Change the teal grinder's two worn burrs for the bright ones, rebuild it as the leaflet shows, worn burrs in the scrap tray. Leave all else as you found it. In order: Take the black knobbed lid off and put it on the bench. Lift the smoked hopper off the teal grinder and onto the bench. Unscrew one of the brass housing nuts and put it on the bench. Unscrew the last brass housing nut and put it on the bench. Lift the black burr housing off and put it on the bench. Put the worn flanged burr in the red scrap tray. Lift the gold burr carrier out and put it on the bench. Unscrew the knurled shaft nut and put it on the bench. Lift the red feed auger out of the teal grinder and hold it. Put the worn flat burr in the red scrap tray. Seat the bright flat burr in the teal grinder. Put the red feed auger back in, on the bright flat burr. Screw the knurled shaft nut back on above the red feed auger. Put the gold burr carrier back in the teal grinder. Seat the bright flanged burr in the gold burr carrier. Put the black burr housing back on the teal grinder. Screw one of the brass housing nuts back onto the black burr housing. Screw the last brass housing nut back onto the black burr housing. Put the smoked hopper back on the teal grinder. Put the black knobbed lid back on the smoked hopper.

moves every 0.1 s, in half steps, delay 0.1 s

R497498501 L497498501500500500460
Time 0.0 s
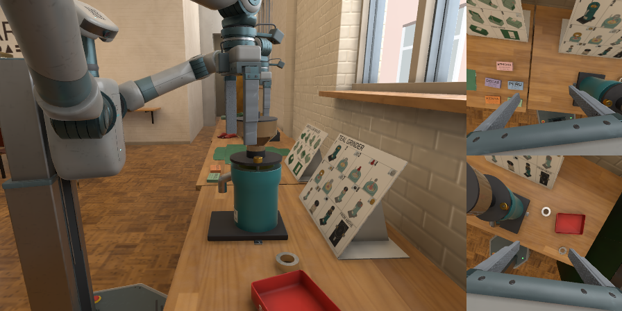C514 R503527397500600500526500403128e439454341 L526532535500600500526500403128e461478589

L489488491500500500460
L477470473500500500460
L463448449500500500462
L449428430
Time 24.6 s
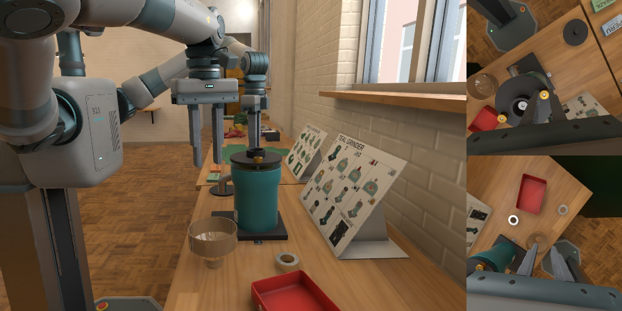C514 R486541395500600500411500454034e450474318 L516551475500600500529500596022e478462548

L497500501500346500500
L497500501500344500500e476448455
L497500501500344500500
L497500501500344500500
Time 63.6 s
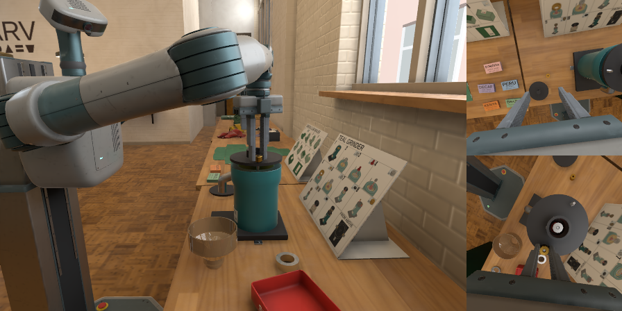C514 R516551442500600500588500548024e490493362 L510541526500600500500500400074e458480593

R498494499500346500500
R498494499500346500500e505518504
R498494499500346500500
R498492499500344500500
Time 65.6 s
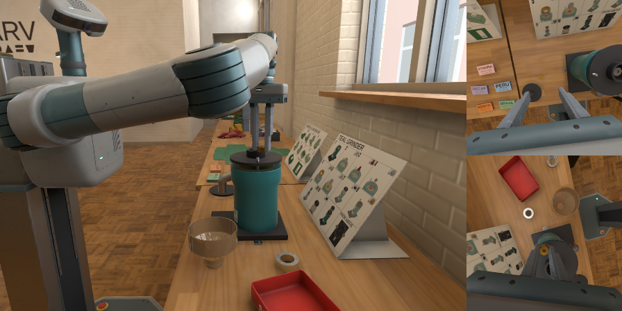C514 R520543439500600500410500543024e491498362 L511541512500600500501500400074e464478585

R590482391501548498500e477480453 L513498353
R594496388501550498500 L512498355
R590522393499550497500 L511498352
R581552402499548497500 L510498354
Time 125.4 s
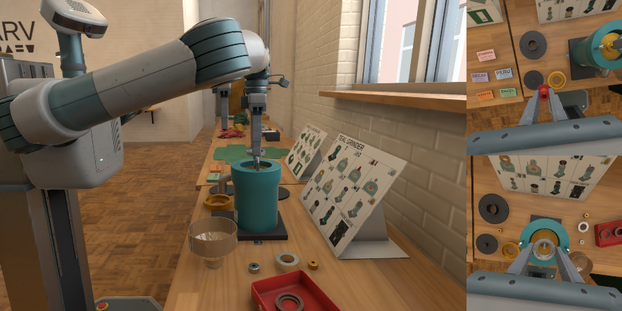C514 R516551459500600500500500400057e492487377 L491540521500600500500500400024e452477596

R498542499
hold
R497508497
hold
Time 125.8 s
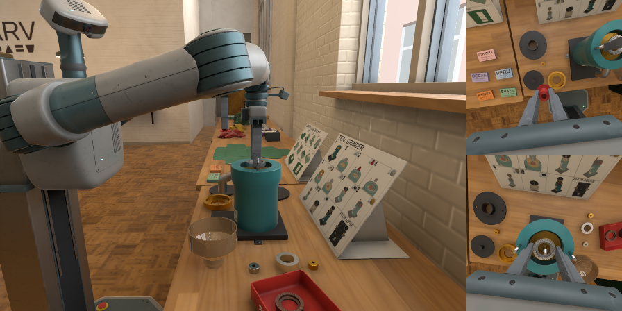C514 R516559459500600500500500400057e493491377 L491540521500600500500500400024e452477596

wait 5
R497498497
hold
hold
R498500495
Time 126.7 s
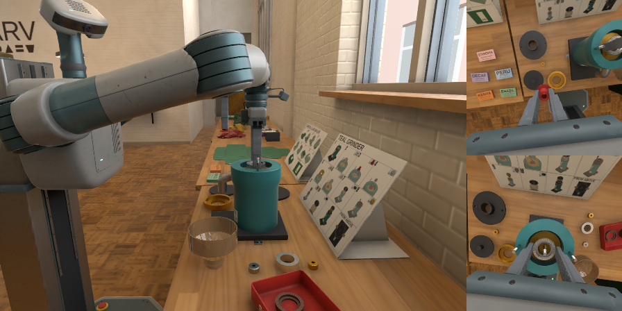C514 R516559459500600500500500400057e493491377 L491540521500600500500500400024e452477596

R498502495
R498506495
R499508497
R499510497
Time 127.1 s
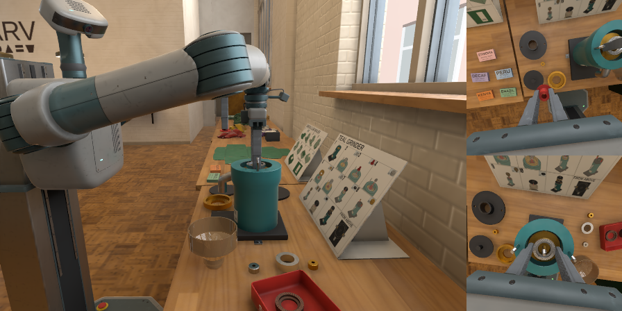C514 R516560458500600500500500400057e493491376 L491540521500600500500500400024e452477596

R499510497
R499512497
R497512497
hold
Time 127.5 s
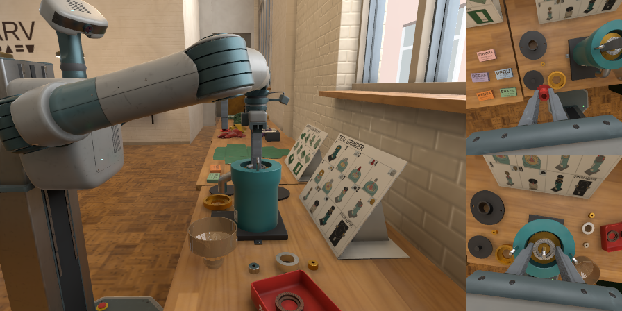C514 R516562458500600500500500400057e493493376 L491540521500600500500500400024e452477596

R497506497
R499498497
hold
hold
hold
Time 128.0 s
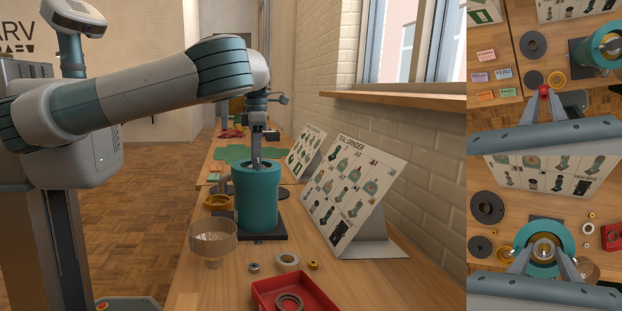C514 R516562458500600500500500400057e493493376 L491540521500600500500500400024e452477596

hold
hold
R497498497500500500510
R497498497500500500508
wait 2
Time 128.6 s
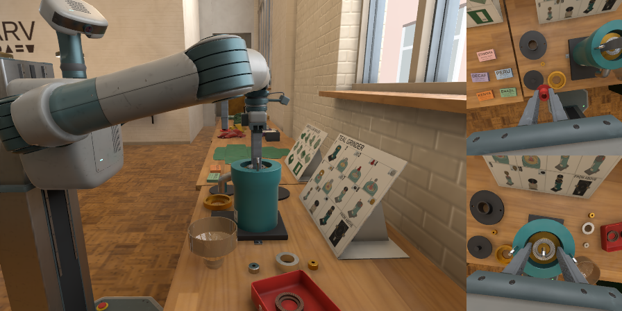C514 R516562458500600500500500400065e493493376 L491540521500600500500500400024e452477596

R498486499 L500498489
R498458499 L510498467
R498426495 L521498441
R497398481 L530498419
R493394460500486500500 L534498406e566474422
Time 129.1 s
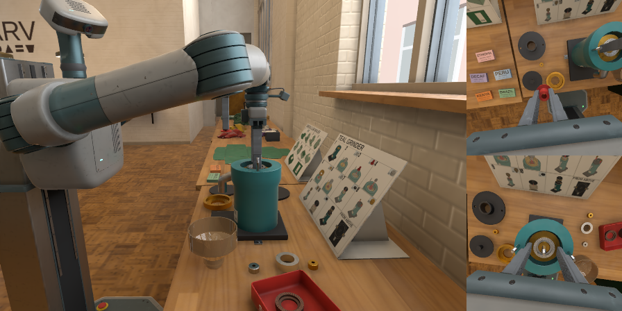C514 R516558458500600500500500400065e493491376 L493540517500600500501500400024e454476593

R491414431500454500500 L536498400e567474415
R486446400500422500500 L537498398e564476412
R486472374500400500500 L537498398e562482411
R484488358500390500477 L540498397e561486409
